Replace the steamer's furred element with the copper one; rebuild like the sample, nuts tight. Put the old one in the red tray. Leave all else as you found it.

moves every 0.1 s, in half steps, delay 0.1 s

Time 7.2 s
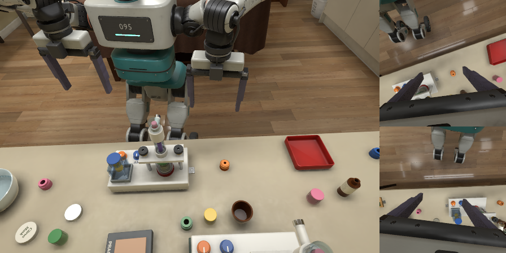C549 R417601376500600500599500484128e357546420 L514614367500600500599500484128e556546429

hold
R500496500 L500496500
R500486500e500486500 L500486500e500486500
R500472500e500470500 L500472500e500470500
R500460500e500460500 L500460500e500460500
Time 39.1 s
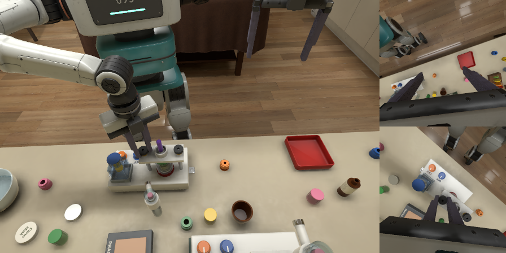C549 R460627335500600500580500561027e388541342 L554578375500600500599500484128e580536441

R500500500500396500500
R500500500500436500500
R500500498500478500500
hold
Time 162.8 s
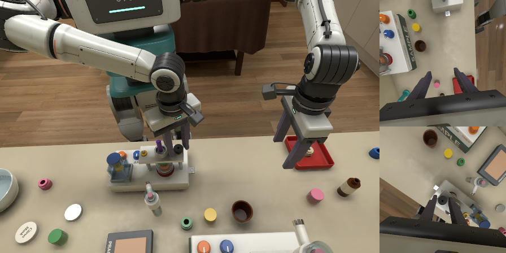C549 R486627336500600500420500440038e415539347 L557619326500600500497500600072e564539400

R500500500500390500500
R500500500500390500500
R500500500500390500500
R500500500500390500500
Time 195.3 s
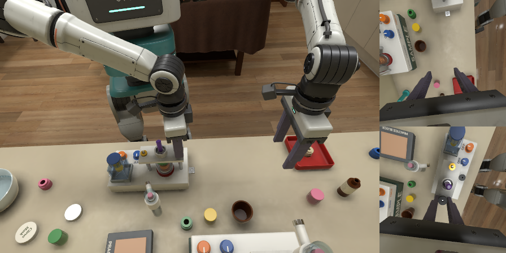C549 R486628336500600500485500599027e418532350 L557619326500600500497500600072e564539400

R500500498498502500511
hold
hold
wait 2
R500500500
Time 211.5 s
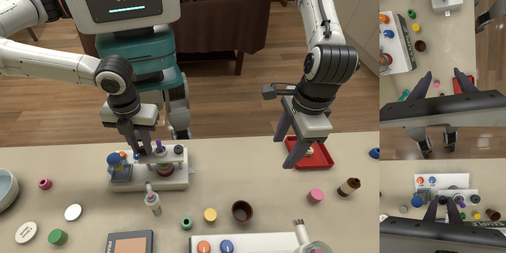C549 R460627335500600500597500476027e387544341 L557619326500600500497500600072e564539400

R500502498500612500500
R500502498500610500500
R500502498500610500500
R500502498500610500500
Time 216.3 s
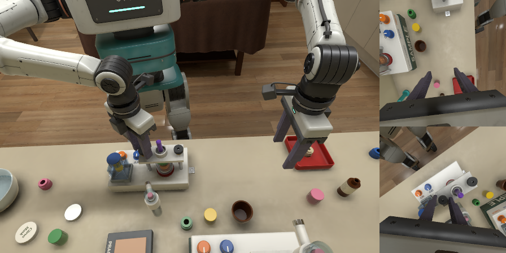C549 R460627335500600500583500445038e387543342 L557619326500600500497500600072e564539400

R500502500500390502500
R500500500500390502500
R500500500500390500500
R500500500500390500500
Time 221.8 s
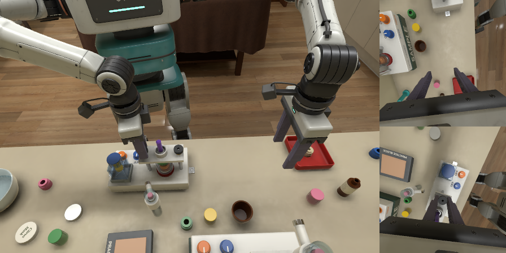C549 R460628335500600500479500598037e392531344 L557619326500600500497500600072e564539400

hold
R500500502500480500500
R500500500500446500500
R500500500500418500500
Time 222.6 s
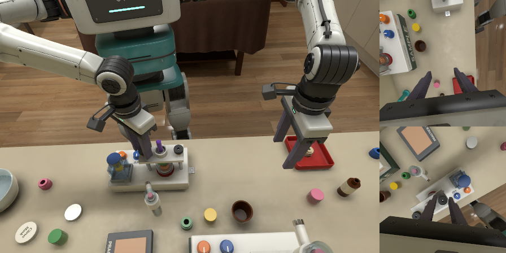C549 R460628335500600500416500555038e390535343 L557619326500600500497500600072e564539400

R500502500500390500500
R500502500500390500500
R500500500500390500500
R500500500500390500500
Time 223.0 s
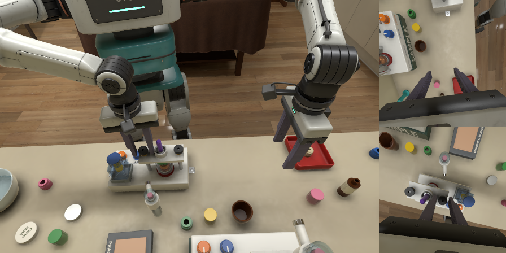C549 R460628335500600500403500475038e389537342 L557619326500600500497500600072e564539400

R500500500500390500500e498506498
R500500500500390500500
R500500500500390500500
R500500500500390500500
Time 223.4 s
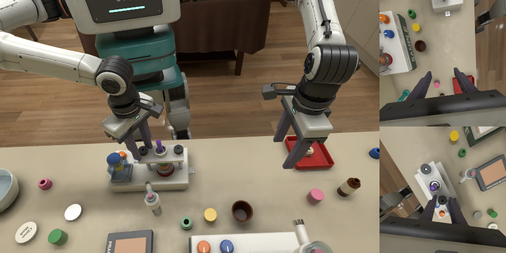C549 R460628335500600500454500411038e388540342 L557619326500600500497500600072e564539400

R500500500500390500500
R500500500500390500500
R500500500500390500500e500500500
R500500500500390500500
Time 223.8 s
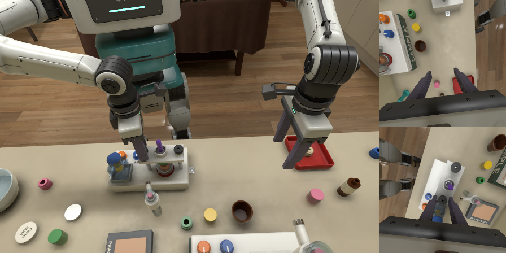C549 R460628335500600500535500406038e387542342 L557619326500600500497500600072e564539400

R500500500500390502500
R500500500500390502500
R500500500500390500500
R500500500500390500500
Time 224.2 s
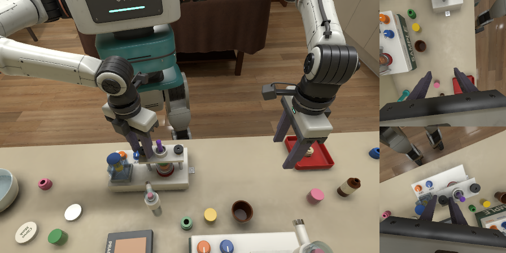C549 R460628335500600500593500463038e388543342 L557619326500600500497500600072e564539400

R500500500500390500500
R500500500500390500500
R500500500500390500500e502500500
R500500500500390500500
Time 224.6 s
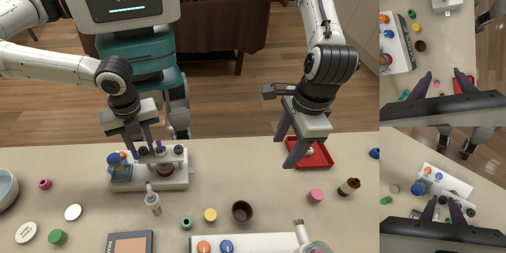C549 R460628335500600500590500544038e387545341 L557619326500600500497500600072e564539400

R500500500500390500500
R500500500500416500500
R500500500500460502500
hold
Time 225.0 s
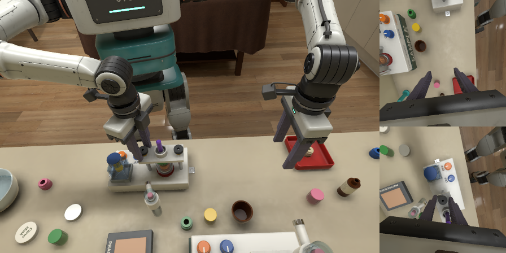C549 R460628335500600500535500594038e387546341 L557619326500600500497500600072e564539400

R500500500
hold
R500500500500500500483
hold
hold
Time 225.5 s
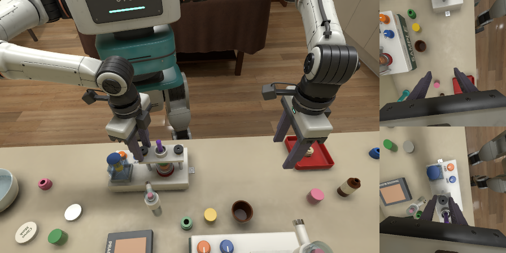C549 R460628335499600500531500595038e387546341 L557619326500600500497500600072e564539400

hold
hold
hold
R500500498498520500500
R500500498498552500490
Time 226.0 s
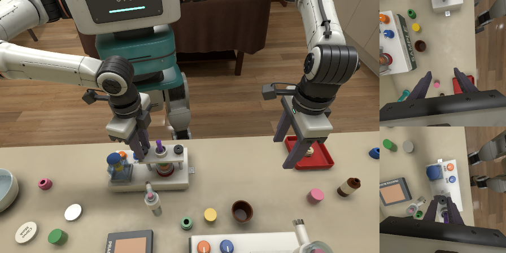C549 R460628335499600500533500595027e387546341 L557619326500600500497500600072e564539400

R500500498498582500500
R500500498498600500500e500490500
R500500498498606500500
R500500498498608500500
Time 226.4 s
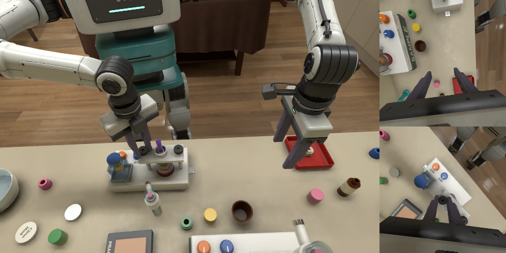C549 R460628335500600501583500556027e387545341 L557619326500600500497500600072e564539400

R500500498498610500500
R500500498500610500500e500488502
R500500498500610500500
R500500498500610500500
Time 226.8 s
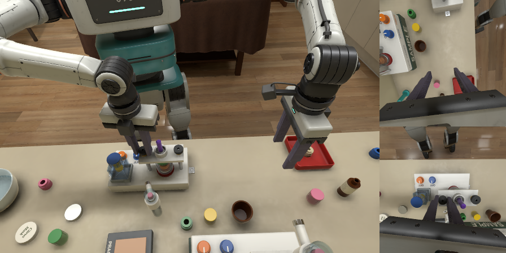C549 R460628335500600501597500477027e387544341 L557619326500600500497500600072e564539400

R500500498500612500500
R500500498500612500500
R500500498500610500500
R500500498500610500500
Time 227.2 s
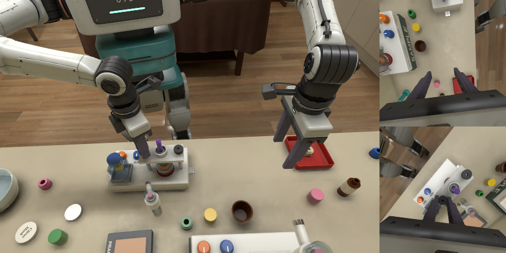C549 R460628335501600500548500412027e387543342 L557619326500600500497500600072e564539400

R500500498500610500500e506486500
R500500498500610500500
R500500498500610500500
R500500498500610500500
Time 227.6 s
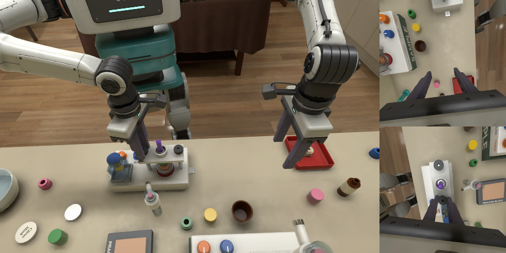C549 R460628335500600500468500405027e388540342 L557619326500600500497500600072e564539400

R500500498500610500500
R500500498500610500500e506486502
R500500498500610500500
R500500498500610500500
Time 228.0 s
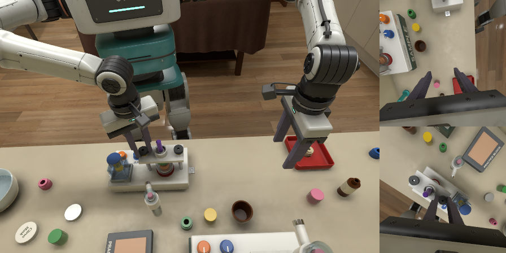C549 R460628335500600500408500460027e389538342 L557619326500600500497500600072e564539400

R500500498500612500500
R500500498500612500500
R500500498500610500500e506482504
R500500498500610500500
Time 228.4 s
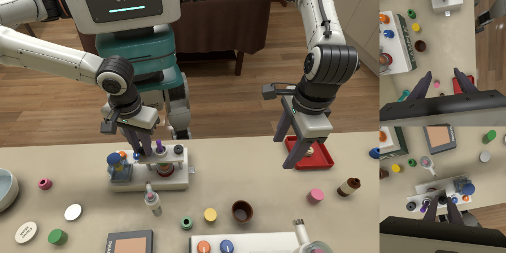C549 R460628335500600500409500542027e390536343 L557619326500600500497500600072e564539400

R500500498500610500500
R500500498500610500500
R500500498500586500500
R500500498500542500500
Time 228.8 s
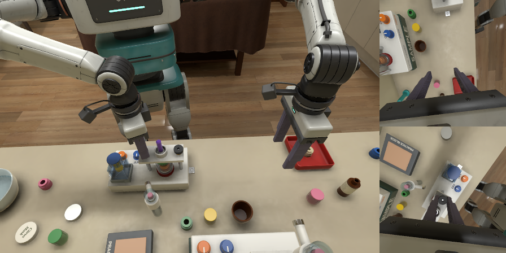C549 R460628335499600500467500595027e391533344 L557619326500600500497500600072e564539400

hold
hold
R500500498500498500511
hold
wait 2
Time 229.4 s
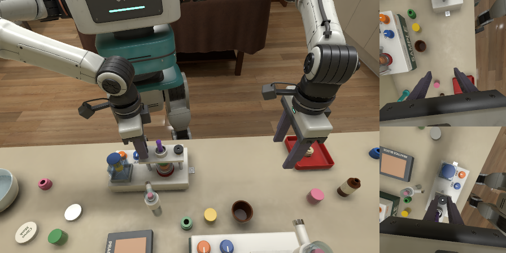C549 R460628335499600500477500597027e392532344 L557619326500600500497500600072e564539400

hold
hold
R500500502500496500500
R500502502500474500500
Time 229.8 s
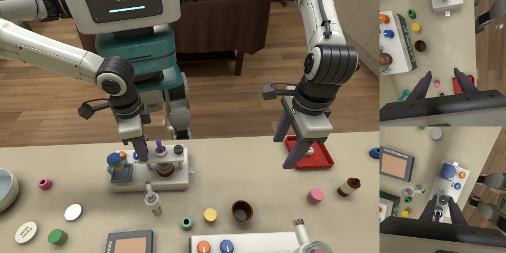C549 R460628335499600500477500597038e392532344 L557619326500600500497500600072e564539400

R500502500500448500500
R500500500500420500500
R500500500500400500500
R498500502500392500500
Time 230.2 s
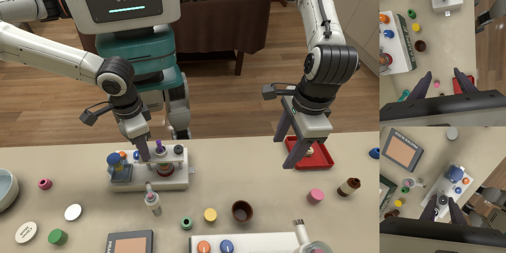C549 R460628335500600500443500582038e391534343 L557619326500600500497500600072e564539400

R500500500500390500500e494508498
R500500500500390500500
R500500500500390500500
R500500500500390500500
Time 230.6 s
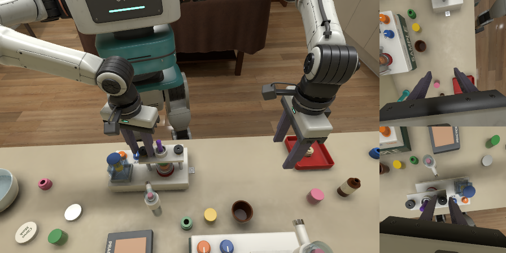C549 R460628335500600500401500514038e390536343 L557619326500600500497500600072e564539400

R500500500500390500500
R500500500500390500500
R500500500500390500500e498504500
R500500500500390500500
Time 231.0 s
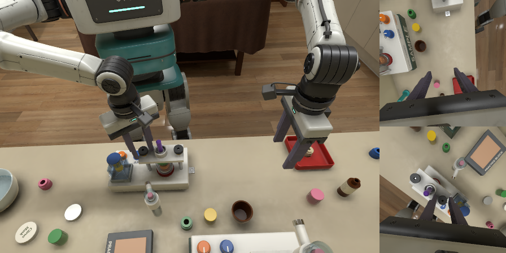C549 R460628335500600500423500436038e388539342 L557619326500600500497500600072e564539400

R500500500500390500500
R500500500500390500500
R500500500500390500500
R500500500500390500500
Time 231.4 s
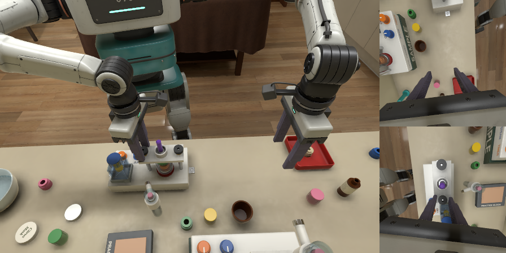C549 R460628335500600500496500400038e388541342 L557619326500600500497500600072e564539400

R500500500500390500500
R500500500500390502500e502502498
R500500500500390502500
R502500500500390500500
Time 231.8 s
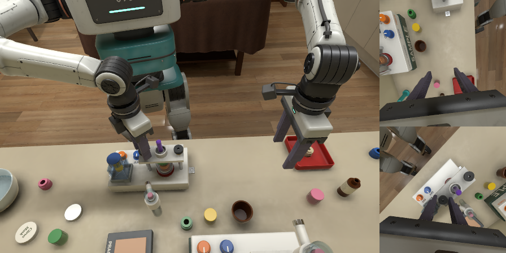C549 R460628335500600500571500430038e387543342 L557619326500600500497500600072e564539400

R500500500500390500500
R498500500500390500500
R500500500500390500500
R500500500500390500500e502500500
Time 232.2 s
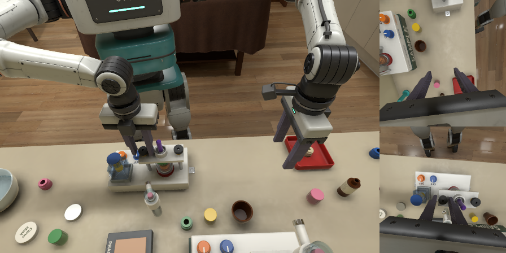C549 R460628335500600500600500506038e387545341 L557619326500600500497500600072e564539400

R500500500500398502500
R500500500500436500500
R502500500500478500500
hold
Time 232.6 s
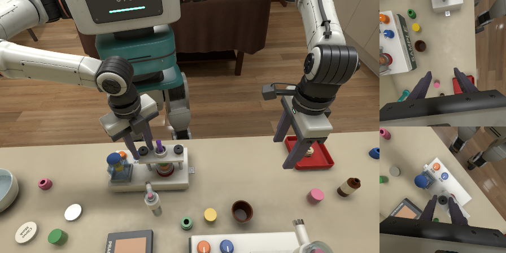C549 R460628335500600500574500568038e387545341 L557619326500600500497500600072e564539400

R500500500
R500500500500500500483
hold
hold
hold
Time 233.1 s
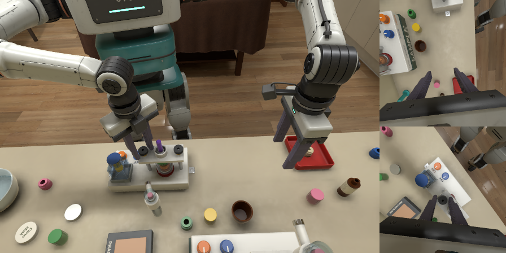C549 R460628335500600500572500569038e387545341 L557619326500600500497500600072e564539400

hold
hold
R498500500500506500500
R498500500500534500500
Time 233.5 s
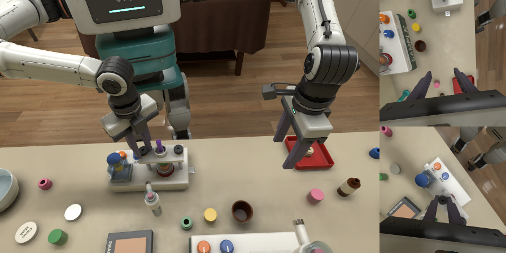C549 R460628335500600500573500568027e387545341 L557619326500600500497500600072e564539400

R498500500500566500490
R500500500500590500500
R500500500500604500500
R500500500500610500500e502490500
